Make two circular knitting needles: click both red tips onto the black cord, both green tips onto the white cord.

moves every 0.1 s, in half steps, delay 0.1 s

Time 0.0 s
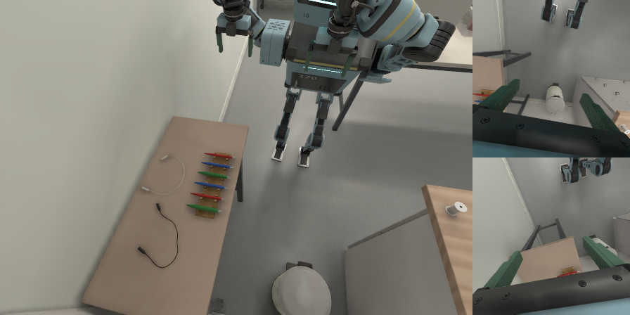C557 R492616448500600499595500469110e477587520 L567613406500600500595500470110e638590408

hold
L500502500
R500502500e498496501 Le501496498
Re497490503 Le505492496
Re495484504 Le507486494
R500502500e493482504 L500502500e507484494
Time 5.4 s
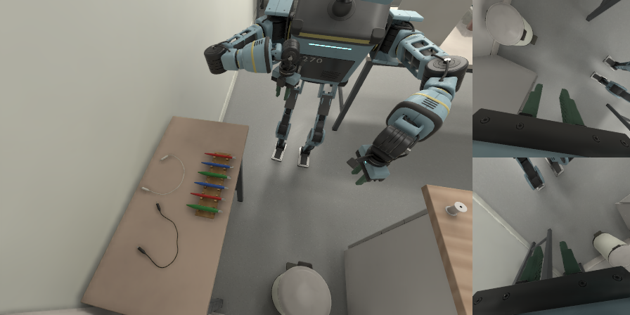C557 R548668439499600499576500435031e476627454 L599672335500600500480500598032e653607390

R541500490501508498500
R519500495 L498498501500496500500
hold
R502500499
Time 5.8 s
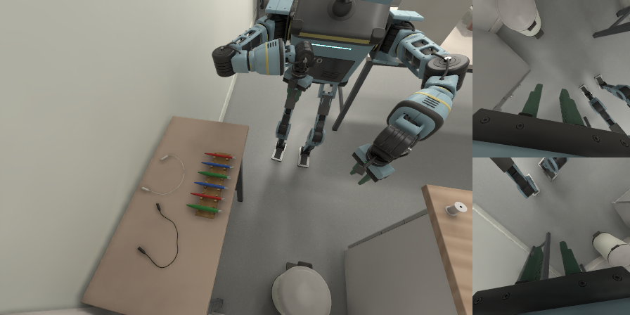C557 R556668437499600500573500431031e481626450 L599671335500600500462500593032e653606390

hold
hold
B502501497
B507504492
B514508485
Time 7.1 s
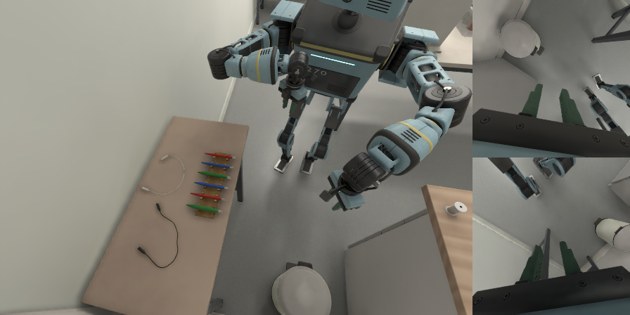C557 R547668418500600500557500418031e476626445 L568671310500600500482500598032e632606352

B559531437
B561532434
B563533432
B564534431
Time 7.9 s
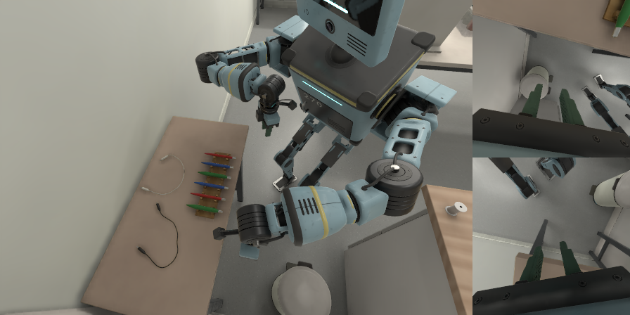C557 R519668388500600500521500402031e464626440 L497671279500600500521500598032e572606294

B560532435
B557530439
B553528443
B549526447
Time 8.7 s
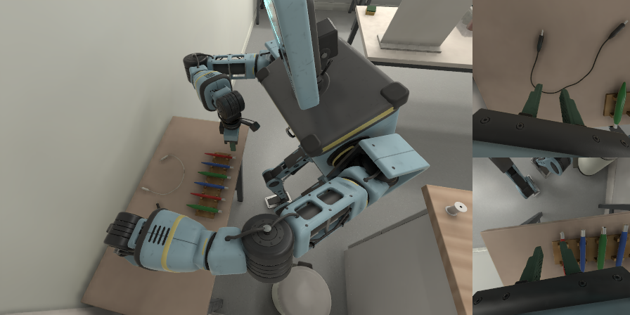C557 R486668372500600500487500401031e452626440 L429672277500600500553500585032e505606266

B522513475
B516509482
B510506489
hold
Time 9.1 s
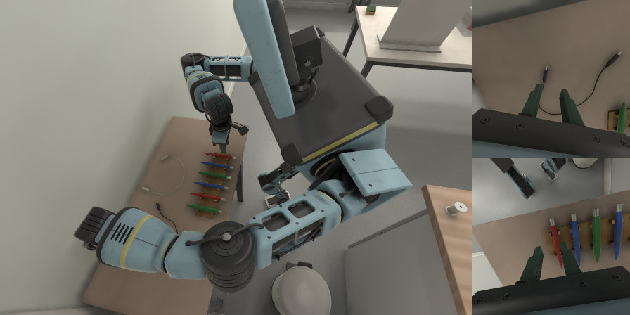C557 R477668370500600500479500402031e449626441 L413672280500600500560500580032e487606263

hold
hold
hold
hold
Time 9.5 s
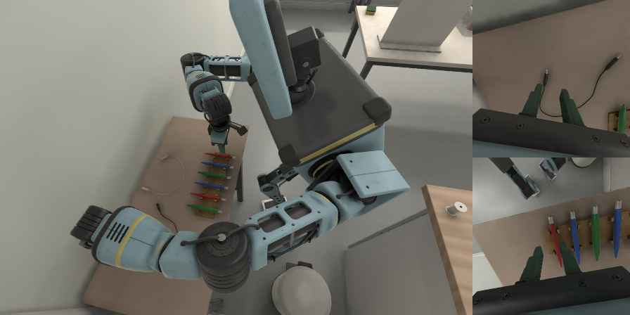C557 R478668370500600500479500402031e449626441 L413671281500600500560500580032e487606263

hold
hold
R500500500 L500500500
R495508497 L496508495500498500500
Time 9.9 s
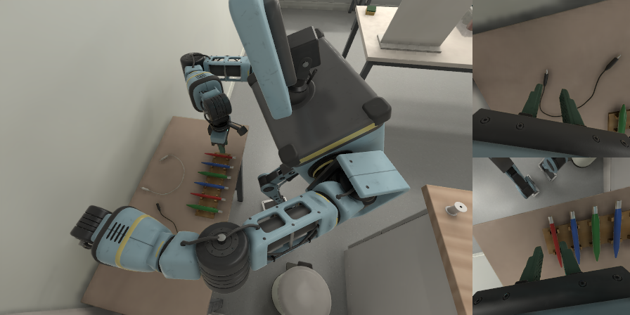C557 R477668370500600500479500402031e449626441 L412671281500600500560500580032e487606263

R491516496500502500500 L495516491500494500500
R488530495 L494532487500492500500
R488542493500502500500 L492542488500492500500
R493548496 L493550491
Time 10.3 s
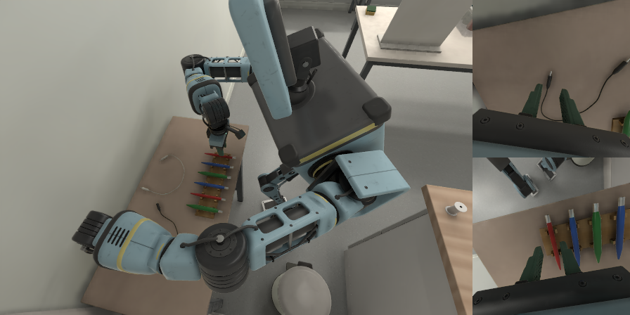C557 R475673369500600500478500402031e449629441 L411676278500600500556500583032e486609263

R498546499 L497548497500498500500
R500534500 L500536500
R500522500 L500522500
hold
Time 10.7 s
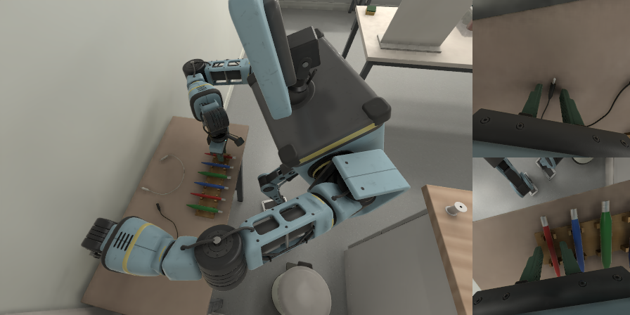C557 R475682369500600500478500403031e450635441 L411685278500600500555500583032e485615264

hold
R500500500 L500500500
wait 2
L500502500
L500506500
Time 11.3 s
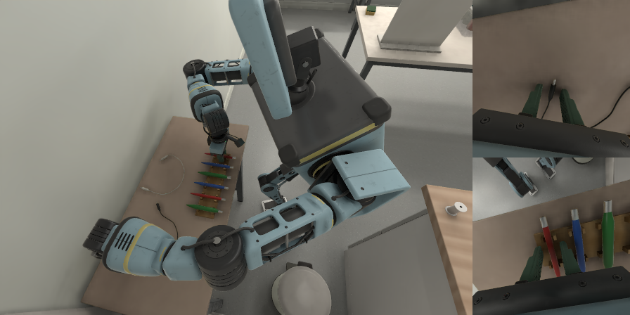C557 R475682369500600500478500403031e450635441 L411686278500600500555500583032e485615264

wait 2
L500502500
R498500501499500498469 L500500500500500500468
hold
R500500500
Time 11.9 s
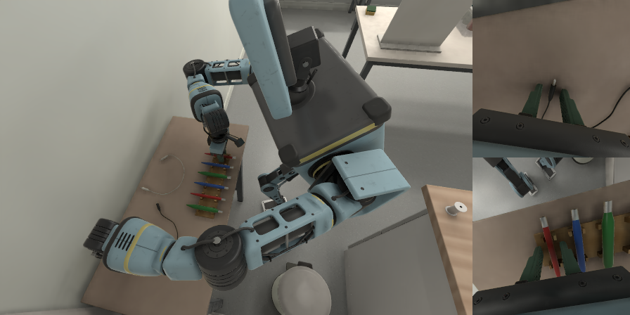C557 R475682369500600500478500403023e451635442 L411686278500600500555500583020e485615264

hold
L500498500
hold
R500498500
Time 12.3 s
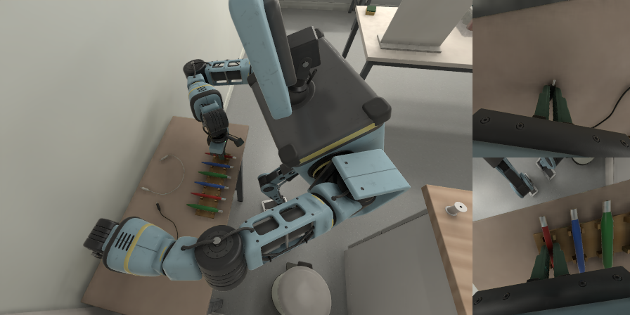C557 R475682369500600500478500403009e451635442 L411686278500600500555500583008e485615264

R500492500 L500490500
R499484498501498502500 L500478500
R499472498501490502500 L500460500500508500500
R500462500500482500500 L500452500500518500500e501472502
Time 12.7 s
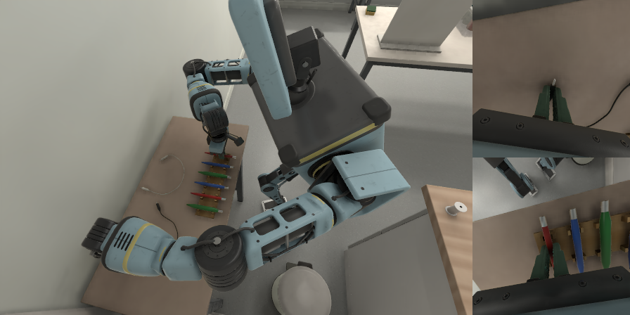C557 R475680369500600500478500402009e450634441 L411684278500600500555500583008e485614263

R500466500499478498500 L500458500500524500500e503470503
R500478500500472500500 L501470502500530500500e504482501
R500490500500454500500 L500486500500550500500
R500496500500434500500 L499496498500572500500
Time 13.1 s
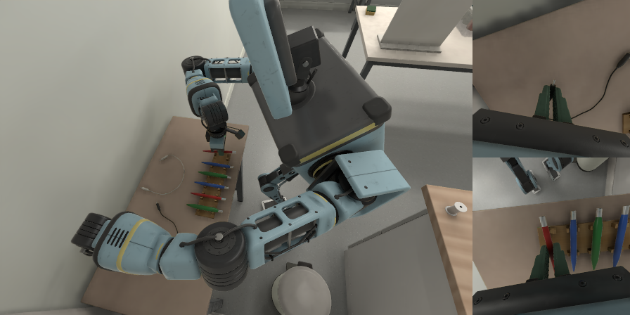C557 R475673369500600500499500400010e450630441 L411674278500600500572500570008e486609263

R498500501500426500500 L500500500500582500500
R500500500500424500500 L500500500498584501500
R500500500500424500500e499494502 L500502500498584501500e500500500
R500500500500424500500 L500500500500584500500
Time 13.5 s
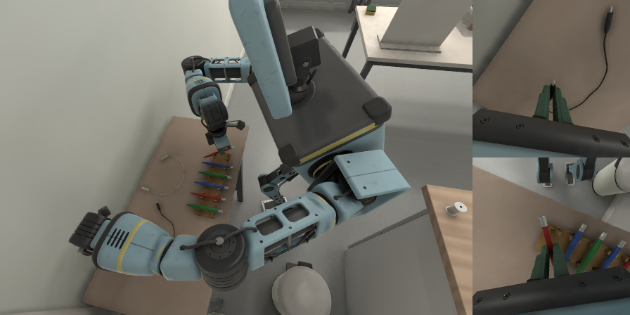C557 R475673369500600500551500414009e450630441 L411675278500600500599500517008e486611263

R500500500500424500500 L501498502500584500500
R500500500499422498500 L502500499501580502500
R500500500499422498500 L502500501502560506500
R500500500500424500500 L505500503505536511500
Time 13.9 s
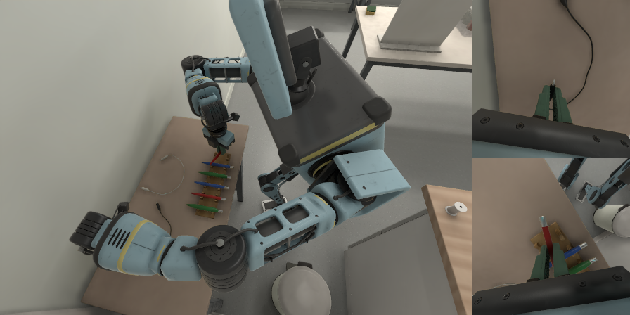C557 R475673369500600500586500449009e450630441 L411674278500600500593500464008e486612262

R500500500500424500500 L509500504508526514500e527490457
R500500500498424501500e501494502 L512498507513528517500
R500500500498424501500 L517498510513530517500
R499500498500426500500 L520500511513530517500
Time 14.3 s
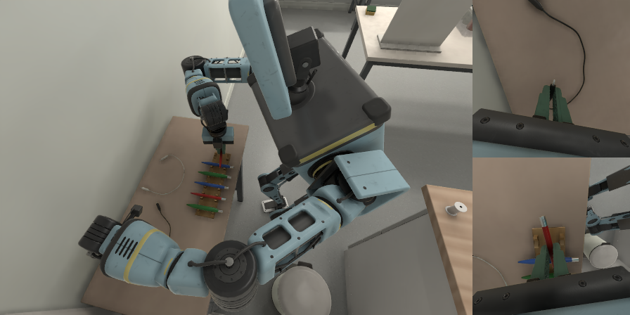C557 R474673369500600500600500510009e450629441 L413674279489599508579514440008e493610251

R497502490499444504500 L520500511515530516500
R492500479496464509500 L520500511516532514500
R485500461495470512500 L520500511516532514500
R477500442493466512500 L520500511516530514500
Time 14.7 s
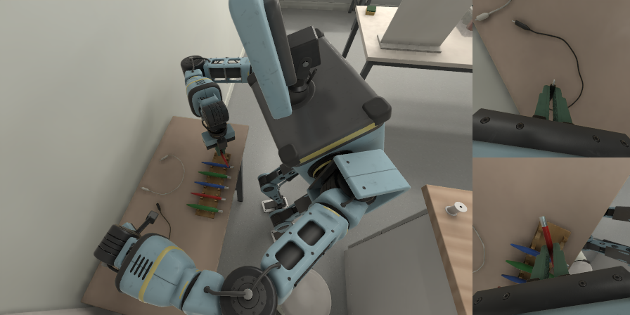C557 R473673366496600498589505546009e449629437 L417674282481596522561529426008e501614242

R475502428491464511500 L519500509518530512500
R472502423489464512500 L517498510519530509500
R471502421489466512500 L516500512519530509500
R471500421487466512500e498494457 L515500515519530509500e511520488
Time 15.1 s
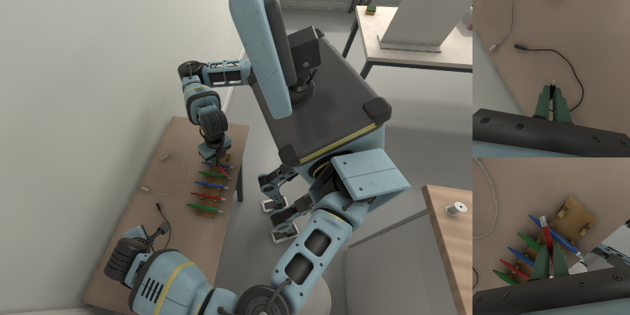C557 R468674350489599490573515567009e448629427 L421674284481590539540544420008e505619237

R471500421486464510500 L511500516519530507500
R471500419486464510500 L507498517519528507500
R471500419486466508500 L504500513514518504500
R471502421486466508500 L502500508504508501500
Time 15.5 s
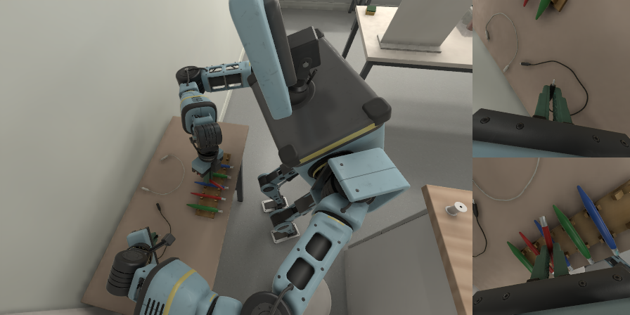C557 R462674335486597479554525580009e448629420 L423674287485583553522555420008e506623237

R471500421485464506500
R471500421485464506500
R471500421483464505500 L502502499500500500500
R473502420483466505500
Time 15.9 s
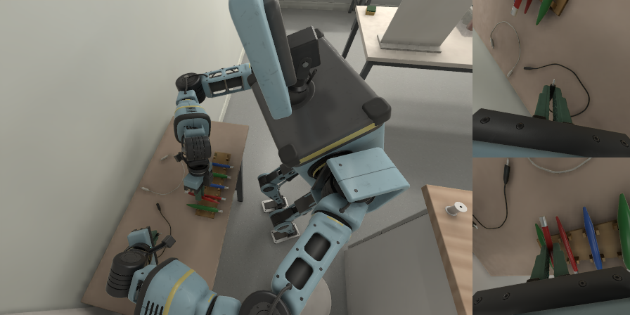C557 R455674316489593465527537589009e449632410 L424674288487582555519557420008e506623237

R473500420484466502500 L500500500
R474500424484464501500
R477500434484464501500
R481500447484466501500
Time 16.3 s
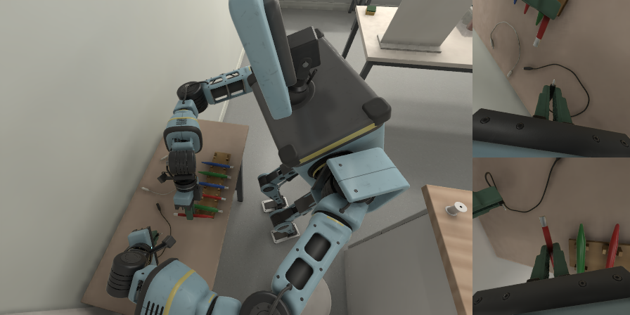C557 R449674300499588453503547588009e451635401 L424674288487582555519557420008e506624237

R487500462483466499500
R491500476485468498500e505512490
R496498485489480499500
R497498490496490499500
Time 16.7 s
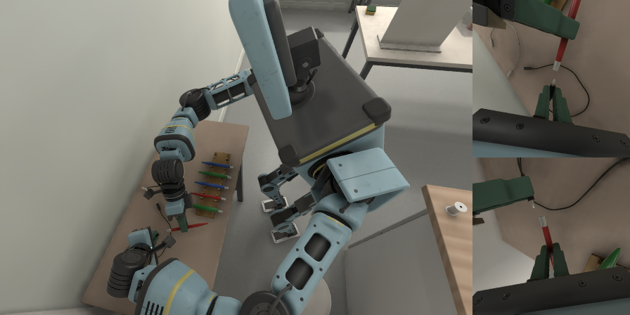C557 R447674292511583445483557581009e453638398 L424674288487582555519557420008e506623237

hold
hold
hold
R499500502 L502502499
R497498503 L504502499
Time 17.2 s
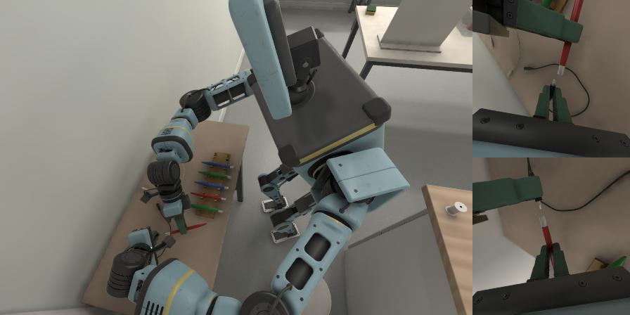C557 R446674291513582444481557580009e453638398 L424674288487582555519557420008e506624237

R496498501 L503502497
R496498501 L504502499
hold
hold
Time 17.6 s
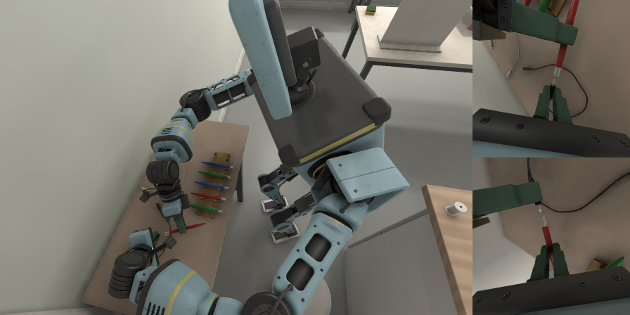C557 R446674292513582444481557580009e453638398 L425675288487582555519557420008e506624237

hold
R498500499 L502500499
R496500499
R494500500 L504500501
R493500498 L507500502
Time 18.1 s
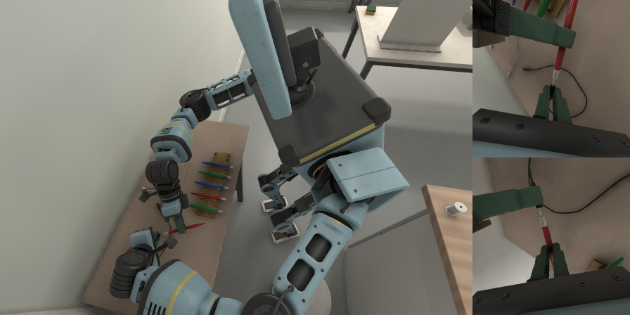C557 R445674292513582444481557580009e453638398 L425675288487582555519557420008e507624236

R491498498 L509500502
R487498499499502502500 L509500504501502498500
R485500500 L512502505
R482500501499504504500 L514504506501504496500
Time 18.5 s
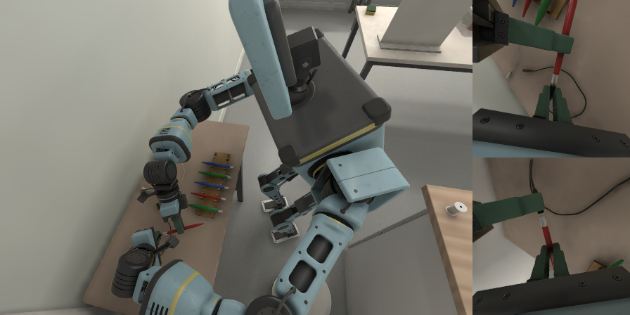C557 R444673292513582444481558580009e453638397 L426675288486582556519557420008e508624236

R479498500495504504500 L514506504505504495500
R479498500490504503500 L514504504509504495500
R478498502481504499500 L514506506518504499500
R478496502475506499500 L515504508526506503500
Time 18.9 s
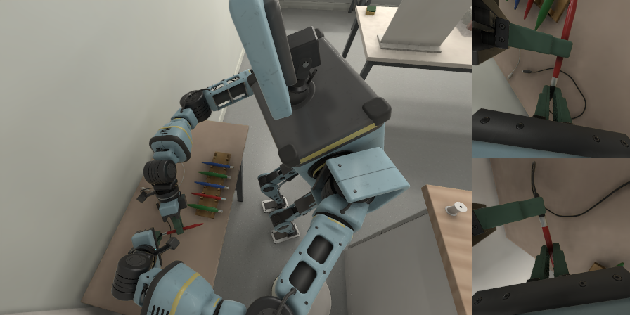C557 R444674291514579440481561577009e453641400 L427675288486579559519561423008e509626235

R478498502474506497500 L515506508525506501500
R477498500479506500500 L514504506521506500500
R477498500488506501500
L516504506505506496500
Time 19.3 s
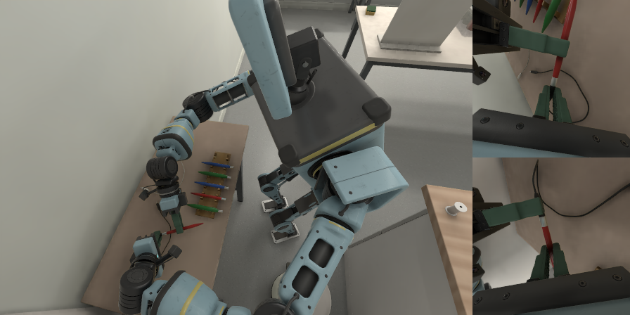C557 R444674291517568429483573566009e453647404 L426675288483568571516573434008e511631233

hold
hold
R482498503499506502500 L510504505499504498500
R488500501498504501500 L507502504
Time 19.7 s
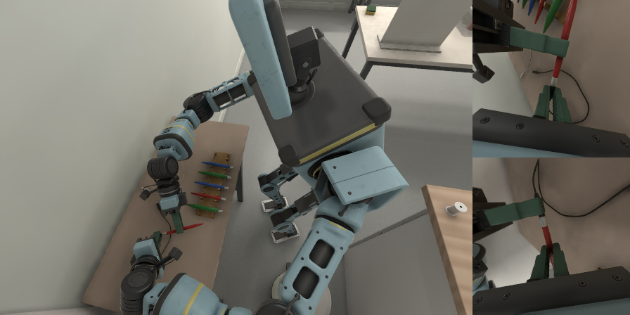C557 R444673291517568428484574566009e453647405 L427675288483567572516574434008e511631233

R496500501500502500500 L502500501500502500500e498492501
R500500500502502499500 L500498500
R502500499 L499498498500500500500
hold
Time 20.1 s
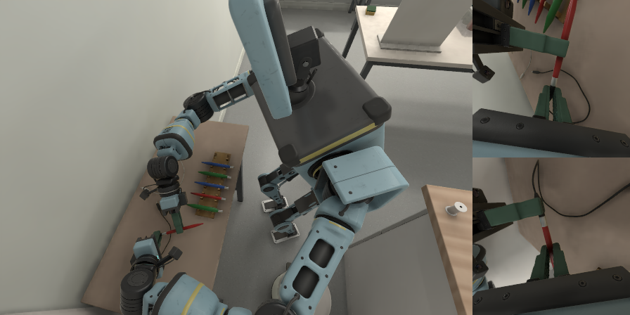C557 R444673291517568428485574566009e454647405 L426675288483567572515574434008e511630234

hold
R500502500499500498523
hold
hold
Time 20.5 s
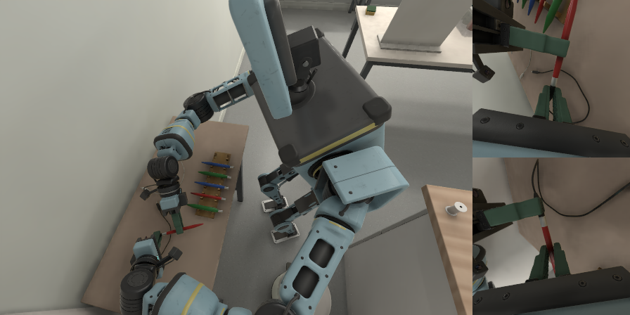C557 R444674291517567428485574566019e454647405 L426675288483568572516574434008e511630233

R500498500
R501498502
R499494504
R497490511
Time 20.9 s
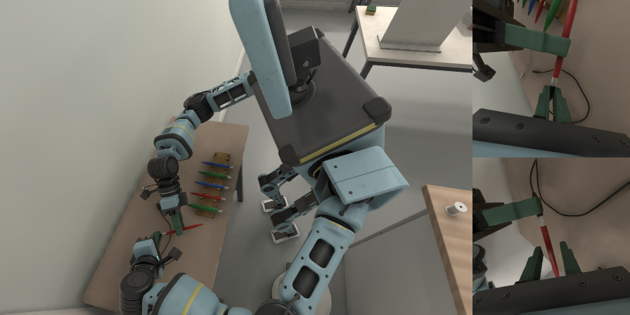C557 R444674291517567428485574566032e454647405 L426674288483568572516574434008e511630233

R495484518502502501500
R491480526507504502500 L500500500498500501500
R485482527516514504500 L499502498491500498500
R479490527522522504500e485454506 L498504494482500497500
